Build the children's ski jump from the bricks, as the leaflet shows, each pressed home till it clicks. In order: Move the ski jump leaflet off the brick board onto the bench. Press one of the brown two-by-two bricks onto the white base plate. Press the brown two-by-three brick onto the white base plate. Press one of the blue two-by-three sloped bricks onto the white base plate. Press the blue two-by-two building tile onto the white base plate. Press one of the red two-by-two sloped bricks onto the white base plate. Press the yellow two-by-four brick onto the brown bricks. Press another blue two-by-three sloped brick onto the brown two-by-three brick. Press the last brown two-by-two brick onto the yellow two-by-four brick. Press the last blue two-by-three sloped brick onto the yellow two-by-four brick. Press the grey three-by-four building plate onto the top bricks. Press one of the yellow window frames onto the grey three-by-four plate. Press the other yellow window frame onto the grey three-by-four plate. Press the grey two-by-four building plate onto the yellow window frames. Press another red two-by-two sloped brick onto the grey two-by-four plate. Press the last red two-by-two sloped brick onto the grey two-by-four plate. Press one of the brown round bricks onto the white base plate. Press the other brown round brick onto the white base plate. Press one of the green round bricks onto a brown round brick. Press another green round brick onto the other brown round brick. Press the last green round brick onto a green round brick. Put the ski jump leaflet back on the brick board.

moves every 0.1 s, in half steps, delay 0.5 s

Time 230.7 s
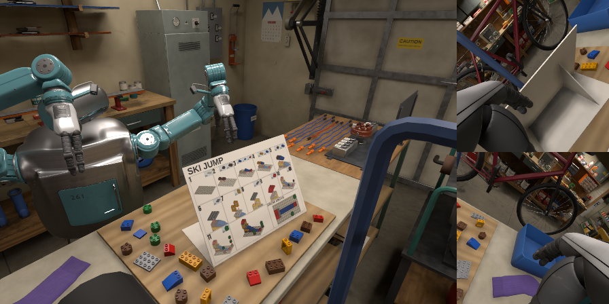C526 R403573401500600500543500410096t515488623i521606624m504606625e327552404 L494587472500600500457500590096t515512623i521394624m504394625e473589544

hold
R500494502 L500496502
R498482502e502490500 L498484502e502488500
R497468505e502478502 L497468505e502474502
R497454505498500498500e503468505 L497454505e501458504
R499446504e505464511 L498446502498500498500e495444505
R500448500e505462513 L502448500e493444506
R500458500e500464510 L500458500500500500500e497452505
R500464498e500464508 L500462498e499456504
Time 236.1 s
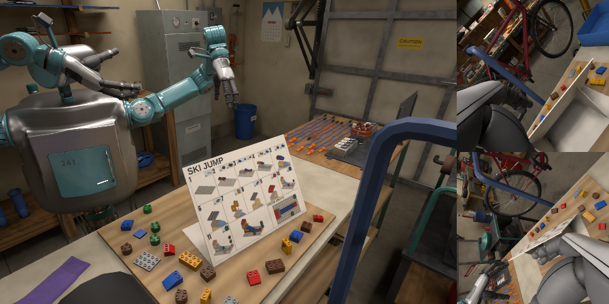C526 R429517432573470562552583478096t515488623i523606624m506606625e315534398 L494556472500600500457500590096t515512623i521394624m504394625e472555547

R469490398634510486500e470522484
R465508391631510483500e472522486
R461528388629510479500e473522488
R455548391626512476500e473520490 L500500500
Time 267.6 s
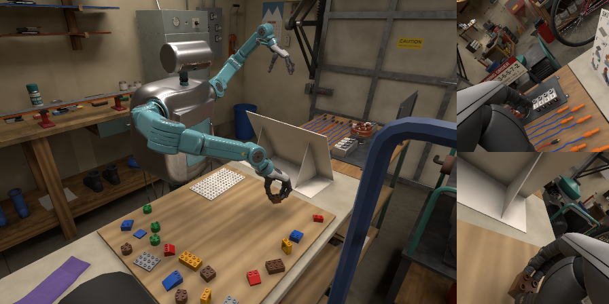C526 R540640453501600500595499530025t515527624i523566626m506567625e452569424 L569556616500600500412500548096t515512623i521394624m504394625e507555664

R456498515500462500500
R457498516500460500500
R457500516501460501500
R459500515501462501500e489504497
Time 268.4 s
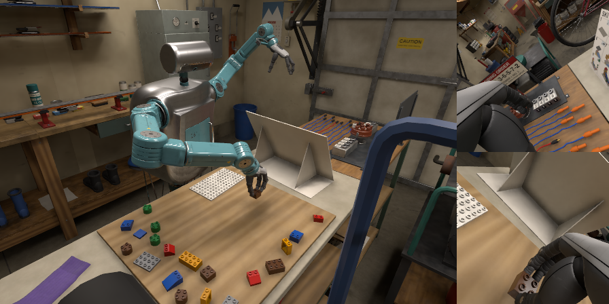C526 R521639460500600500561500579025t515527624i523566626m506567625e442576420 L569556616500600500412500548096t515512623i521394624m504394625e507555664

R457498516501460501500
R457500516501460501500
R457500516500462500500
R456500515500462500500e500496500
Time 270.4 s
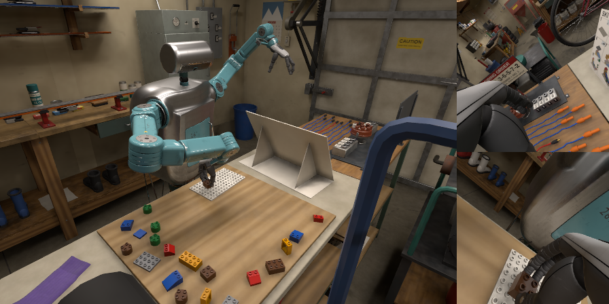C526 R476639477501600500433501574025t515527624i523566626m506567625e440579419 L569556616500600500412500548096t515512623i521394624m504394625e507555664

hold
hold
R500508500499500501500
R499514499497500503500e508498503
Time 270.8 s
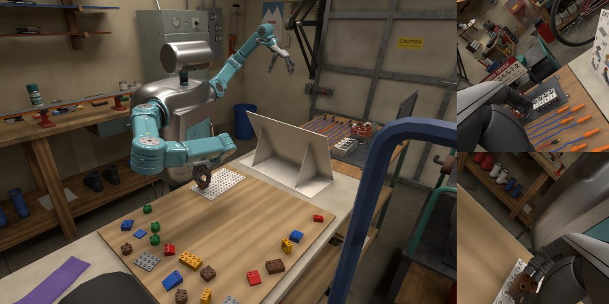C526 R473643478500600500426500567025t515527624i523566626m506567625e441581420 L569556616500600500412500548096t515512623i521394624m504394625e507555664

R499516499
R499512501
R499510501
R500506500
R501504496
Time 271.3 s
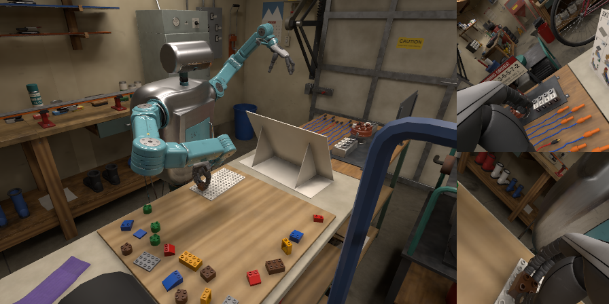C526 R473645478499600499426500567025t515527624i523566626m506567625e442581420 L569556616500600500412500548096t515512623i521394624m504394625e507555664

R502502493
R501502496
hold
R501504504
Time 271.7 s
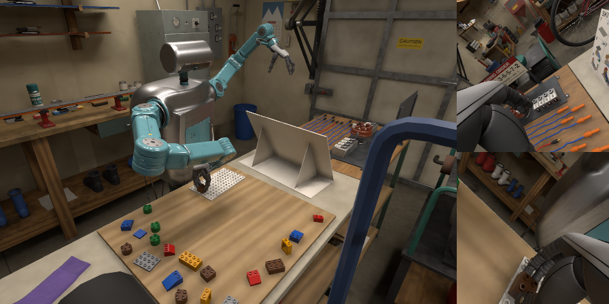C526 R472647478499600499426500567025t515527624i523566626m506567625e443582420 L569556616500600500412500548096t515512623i521394624m504394625e507555664

hold
R499504501
R496504499
R497510497
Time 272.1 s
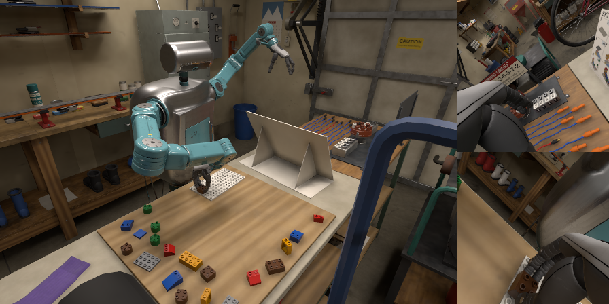C526 R473647477499600499426500567025t515527624i523567626m506567625e442582420 L569556616500600500412500548096t515512623i521394624m504394625e507555664

R499518499
R499524499
R499528499
R499528499
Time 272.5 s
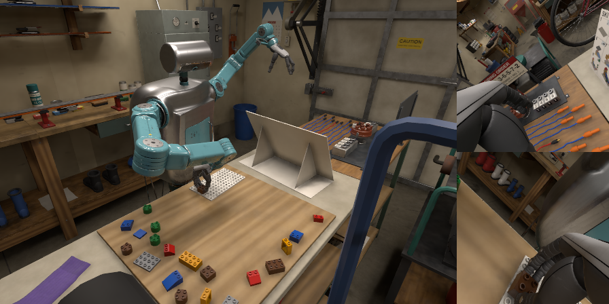C526 R473647477499600499426500567025t515526624i523566626m506567625e442582420 L569556616500600500412500548096t515512623i521394624m504394625e507555664

hold
R500526497
hold
hold
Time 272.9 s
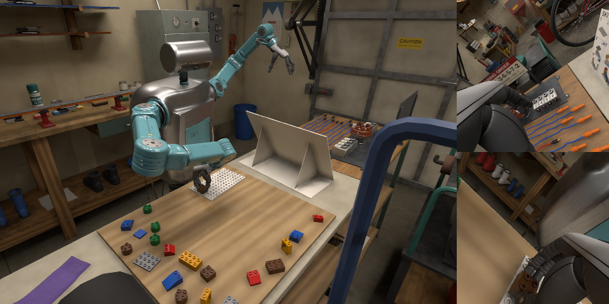C526 R472647477499600499426500567025t515526624i523566625m505566624e442582420 L569556616500600500412501548096t515512623i521394624m504394625e507555664

R500510497
R500498497
R500494497
R499492499
hold
R500496500
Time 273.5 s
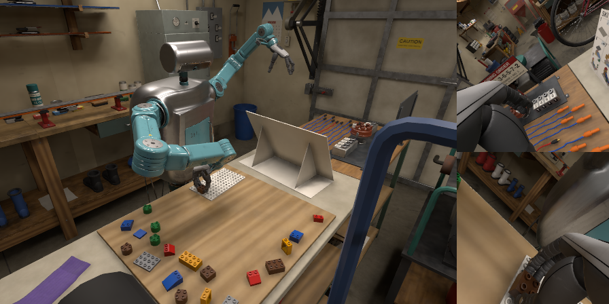C526 R472648477499600499426500567025t515526624i523566625m505566623e442582420 L569556616500600500412501548096t515512623i521394624m504394625e507555664

hold
hold
hold
R500504503503498497500
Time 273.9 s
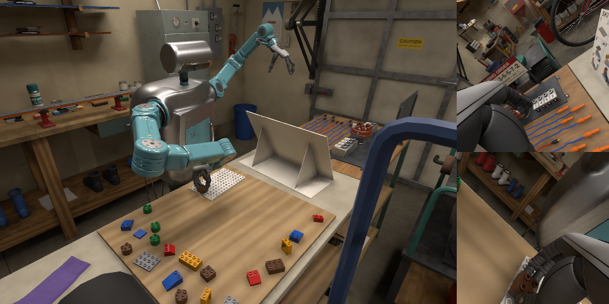C526 R472646477499600499426500567025t515526624i523566625m505566624e442582420 L569556616500600500412500548096t515512623i521394624m504394625e507555664

R501506504504496496500
R501506504
R500506500
R497506497
R497502494
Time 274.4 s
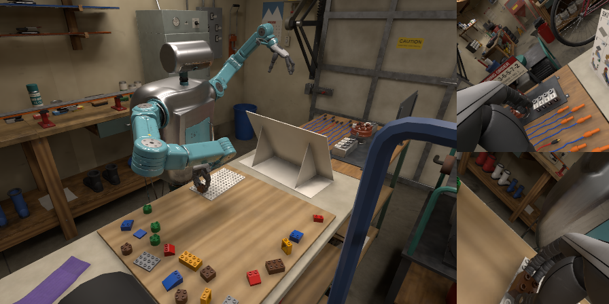C526 R472646477500600500426500567025t515526624i523566625m505566624e442582420 L569556616500600500412500548096t515512623i521394624m504394625e507555664

R500502494
R504502496
R504502501
R501502504501500499500
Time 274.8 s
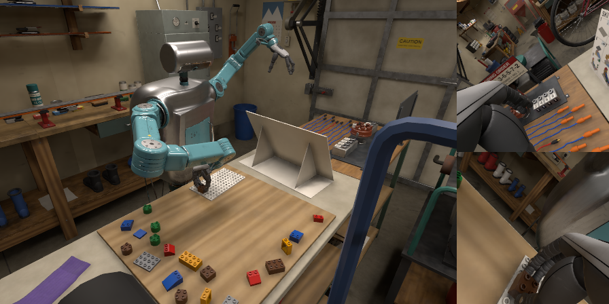C526 R472647478501600501425500566025t515526624i523566625m505566624e441583420 L569556616500600500412500548096t515512623i521394624m504394625e507555664

R499502501
R497502497500500500500
R500502497
R504504499
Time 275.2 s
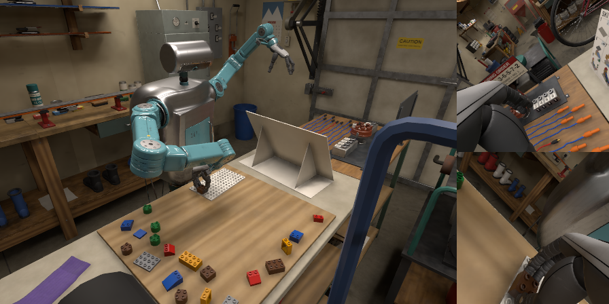C526 R472647477500600501425500566025t515526624i523566625m505566624e441583420 L569556616500600500412500548096t515512623i521394624m504394625e507555664

R503510500
R501516499m500484493e503502500
R501522499e503504500
R501522499e504506501
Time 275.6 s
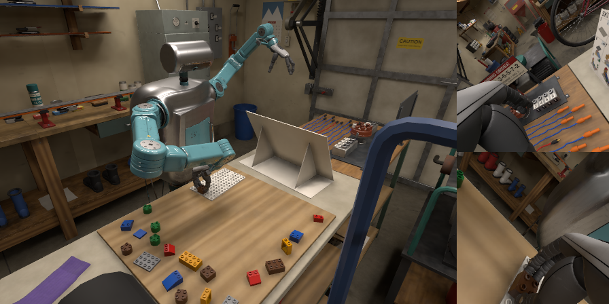C526 R472647477501600502425500566025t515526624i523566625m505566624e441583420 L569556616500600500412500548096t515512623i521394624m504394625e507555664

hold
R501520499m499485495
hold
hold
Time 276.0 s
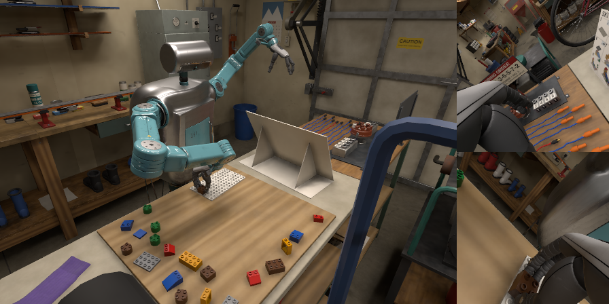C526 R473648477501600502425499566025t515526624i523566625m506566624e442583420 L569556616500600500412500548096t515512623i521394624m504394625e507555664

R501510499t503529490i499485495m500488496
R501502499t501510498i500495499m500496499
R501502499t500499500i500501500m500500499
Rt500499500i499501500m500501500
Rt500498500i499501500m500501500
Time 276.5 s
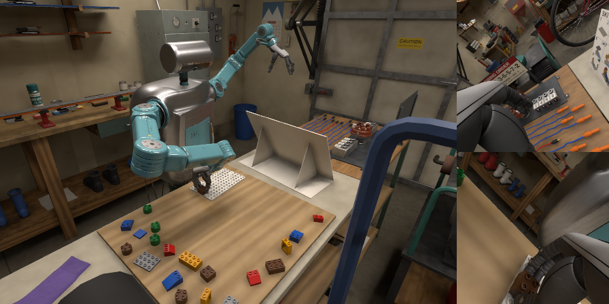C526 R473649477501600501425500566025t515526624i523566625m506566624e442583420 L569556616500600500412501548096t515512623i521394624m504394625e507555664

Rt500498500i500502500m500501500
Rt500493500i500505500m500505500
R500500500t500495500i500506500m500508501
Rt500497500i501505500
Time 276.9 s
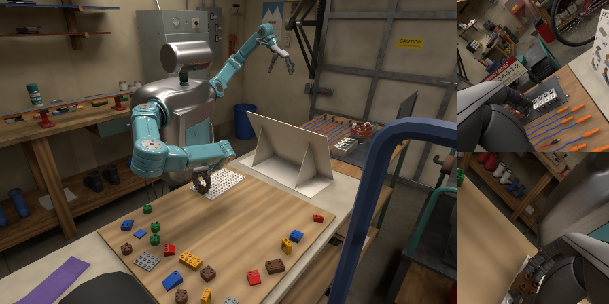C526 R473648477501600501425499566029t515524624i523568625m506568624e442583420 L569556616500600500412500548096t515512623i521394624m504394625e507555664

R500492500500502500500t500498500i501505500m500505501
R503472494500506500500i501502500m500502501
R507458487500514500500i500501500m501500500
R513462479500524500500
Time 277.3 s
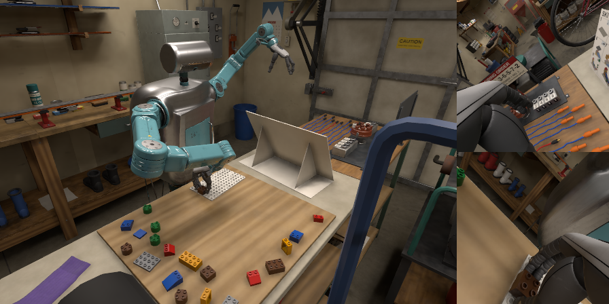C526 R473649477501600501425500566039t515519624i523572626m506573624e442583420 L569556616500600500412500548096t515512623i521394624m504394625e507555664

R519474471500532500500m500499500
R522482468500538500500
R522486465500540500500e468490495
R520490466500540500500e468490495
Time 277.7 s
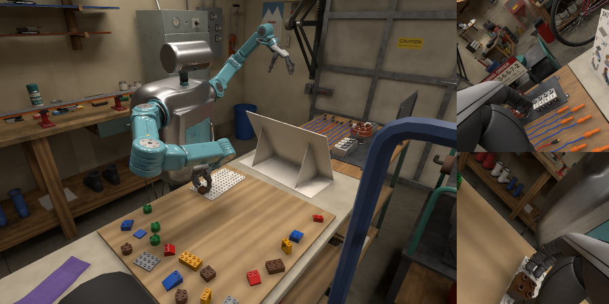C526 R474642475501600501430500571044t515517624i524576626m506577625e439581419 L569556616500600500412500548096t515512623i521394624m504394625e507555664

R520492466500538500500
R520494466500538500500
R522494465500540500500
R522494465500540500500
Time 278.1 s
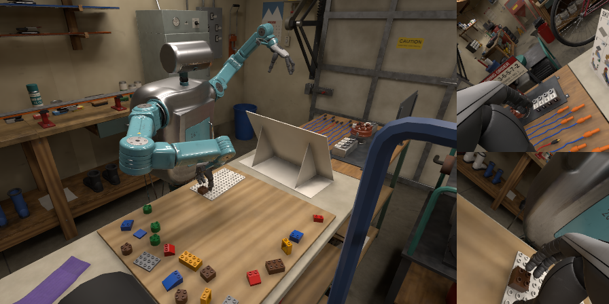C526 R478639469501600501449500586044t515517624i524576626m506577625e432579418 L569556616500600500412500548096t515512623i521394624m504394625e507555664

R522494468500538500500
R522496468500538500500
R520498466500540500500
R520498466500540500500
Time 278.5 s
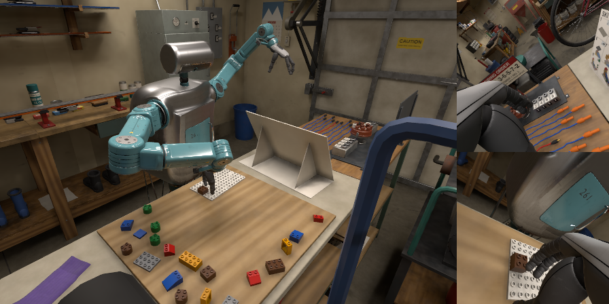C526 R482637462501600501475499597044t515517624i524576626m506577625e426578417 L569556616500600500412500548096t515512623i521394624m504394625e507555664

R520496466499538501500e484492501
R522496465499538501500
R523496466499540499500
R520498466499540499500
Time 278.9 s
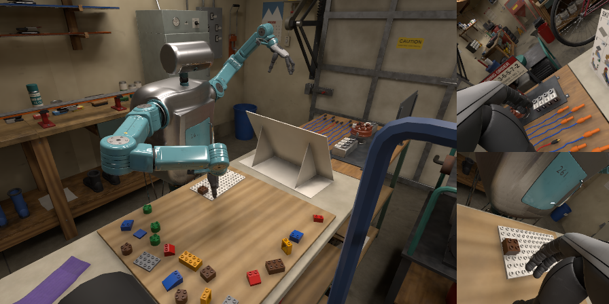C526 R487636455501600501504499600044t515517624i524576626m506577625e420579417 L569556616500600500412500548096t515512623i521394624m504394625e507555664

R520496466500538500500
R520496466500538500500
R522498468500540500500
R522498465500540500500
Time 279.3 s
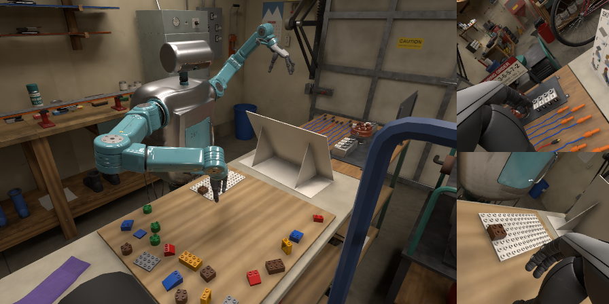C526 R491636448501600500532500595044t515517624i524576626m506577625e417578417 L569556616500600500412500548096t515512623i521394624m504394625e507555664

R522496465500538500500
R520496466499538499500
R522496468499540499500
R522496468500540500500
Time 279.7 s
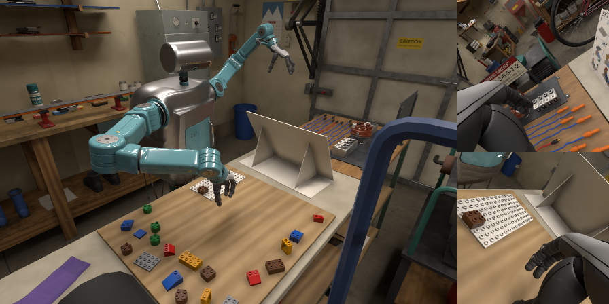C526 R496635441500600500558500581044t515517624i524576626m506577625e414578417 L569556616500600500412500548096t515512623i521394624m504394625e507555664

R522496465500538500500e497490500
R522498465500538500500
R520496466499540499500
R520498466500540500500
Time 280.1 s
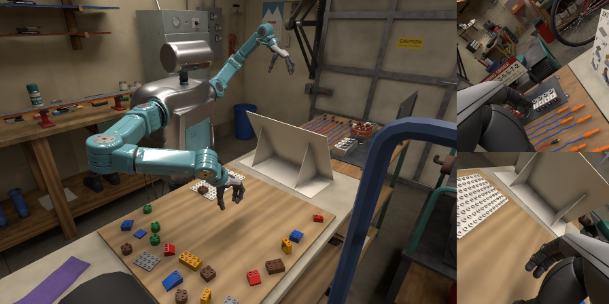C526 R500634434501600500579500561044t515517624i524576626m506577625e412578417 L569556616500600500412500548096t515512623i521394624m504394625e507555664

R520496466500538500500
R522496468500538500500
R522496468500540500500
R522498468500540500500
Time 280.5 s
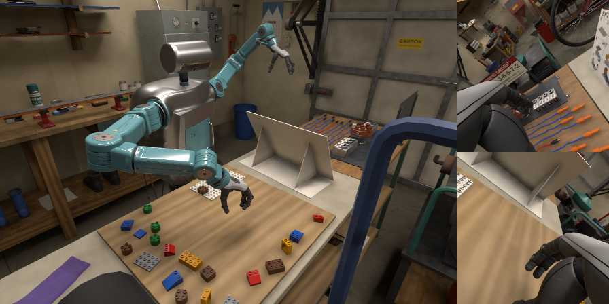C526 R505633425500600499594500533044t515517624i524576626m506577625e412576417 L569556616500600500412500548096t515512623i521394624m504394625e507555664

R522498465499540499500
R522496465499538499500e521490499
R520496466500538500500e520486500
R520496466500540500500
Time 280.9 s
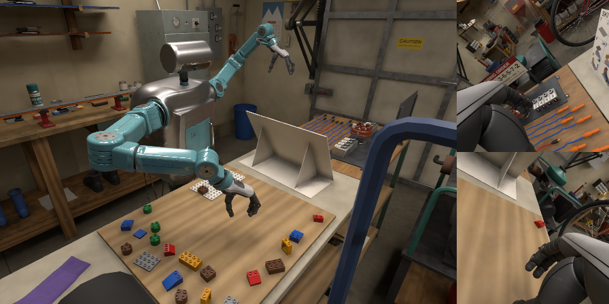C526 R509633419500600500600500508044t515517624i524576626m506577625e414576417 L569556616500600500412500548096t515512623i521394624m504394625e507555664

R522498468500540500500
R522498468500540500500
R523496466500540500500
R522496465500540500500
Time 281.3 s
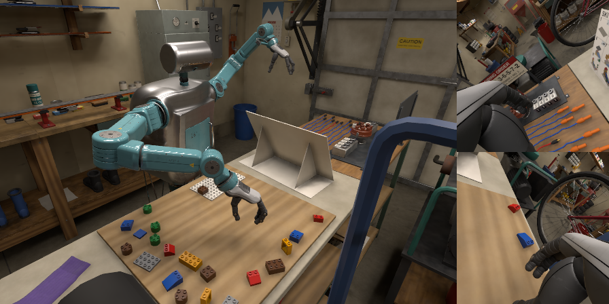C526 R515632411500600500597500476044t515517624i524576626m506577625e418574417 L569556616500600500412500548096t515512623i521394624m504394625e507555664

R520498466500538500500
R520498466500538500500
R520498466499540499500e542488506
R522500468499540499500e547490508
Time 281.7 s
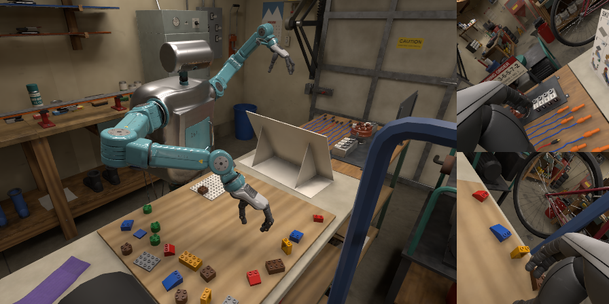C526 R519631405500600500588500452044t515517624i524576626m506577625e425573417 L569556616500600500412500548096t515512623i521394624m504394625e507555664

R522500468499538501500
R520502466500538500500
R520502466500540500500
R520504466500540500500
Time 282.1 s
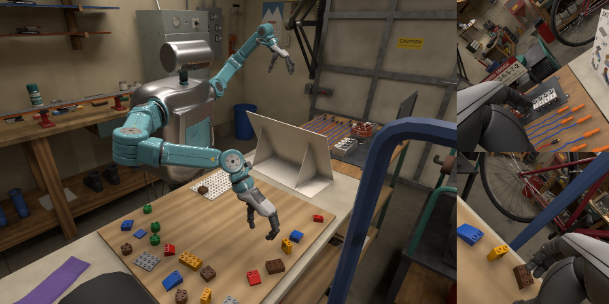C526 R523631397500600500568500427044t515517624i524576626m506577625e433572418 L569556616500600500412500548096t515512623i521394624m504394625e507555664

R522506468499536501500
R519510473499532501500
R515514480499526499500
R509524486499516499500
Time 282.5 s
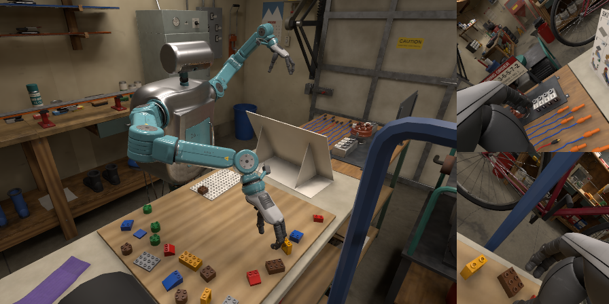C526 R527631390500600500547500412044t515517624i524576626m506577625e443571421 L569556616500600500412500548096t515512623i521394624m504394625e507555664

R503526492
R501518499500502500500
hold
R500500500
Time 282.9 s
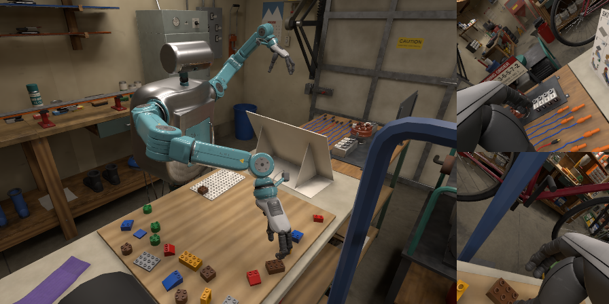C526 R531633385500600500525500403044t515517624i524576626m506577625e454574425 L569556616500600500412500548096t515512623i521394624m504394625e507555664

hold
hold
hold
R499520501
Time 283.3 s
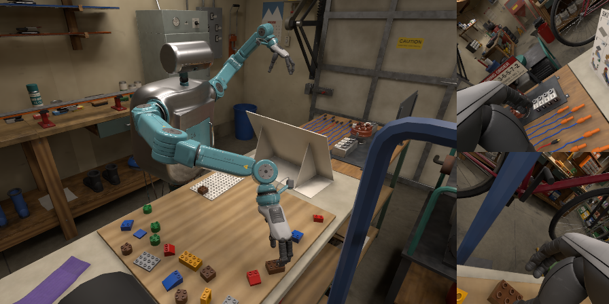C526 R532637384500600500522500402044t515517624i524576626m506577625e456576425 L569556616500600500412500548096t515512623i521394624m504394625e507555664

R499538504
R500548503500498500500e506516503
R501544501t500503500i500497500m500497500
R499538501t500505500i500495500m500495500
R499528501t500505500i500495500m500495500
R501516501t500505500i500494500m500495500
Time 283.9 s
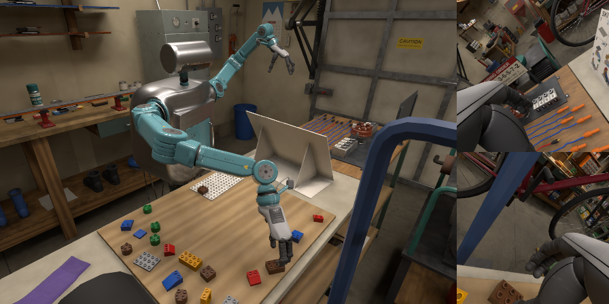C526 R532640384500600500522500402044t515517624i524576626m506577625e456578425 L569556616500600500412500548096t515512623i521394624m504394625e507555664

Rt500504500i500494500m500495500
Rt500504500i500494500m500495500
Rt500505500i500494500m500495500
Rt500501500i500498500m500499500
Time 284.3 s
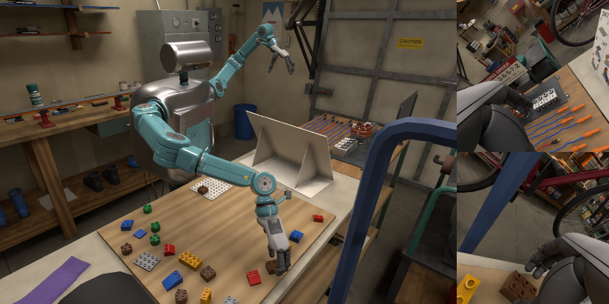C526 R531648384500600500523500403038t515520624i524573626m506573625e457581426 L569556616500600500412500548096t515512623i521394624m504394625e507555664

Rt501515496i499493497m500494497
Rt503529490i498486495m500488494
Rt504538484i497481493m499483492
Rt504536485
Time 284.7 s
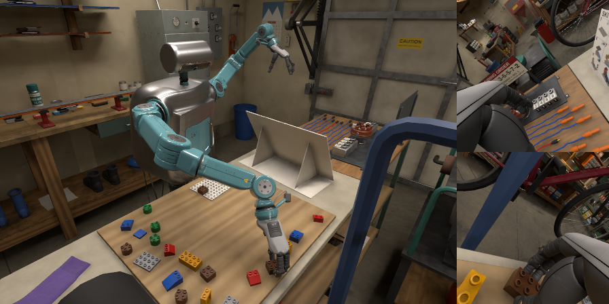C526 R532649384500600500523500403029t515523625i524567626m506568626e457581426 L569556616500600500412500548096t515512623i521394624m504394625e507555664

R499486504t504536485i497480493m499483493
R498464513500498500500
R499450534500492500500
R497452564500486500500
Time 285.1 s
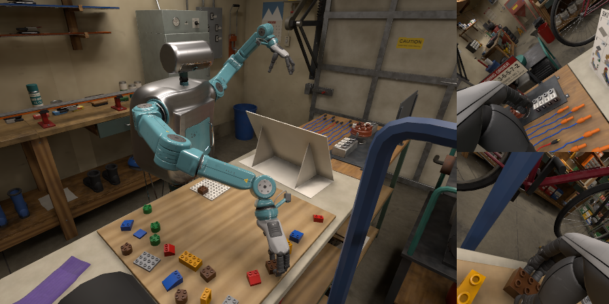C526 R532649384500600500523500403026t515526624i524566625m507567625e457581426 L569556616500600500412500548096t515512623i521394624m504394625e507555664

R496460588500480500500e468466487
R494468597500478500500e478468491
R494474603501476501500
R494478606501476501500
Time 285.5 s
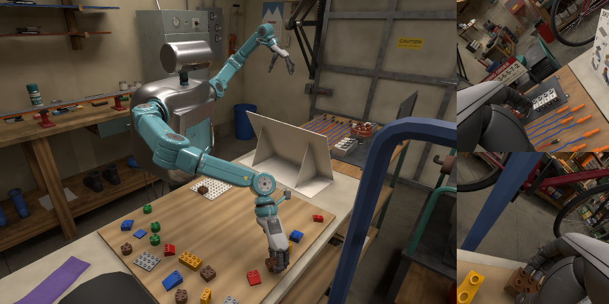C526 R532645386500600500524500403025t515526624i524566625m506567625e455578425 L569556616500600500412500548096t515512623i521394624m504394625e507555664

R494480606501476501500
R497480606501476501500e504480504
R497480606501476501500
R494480606501476501500
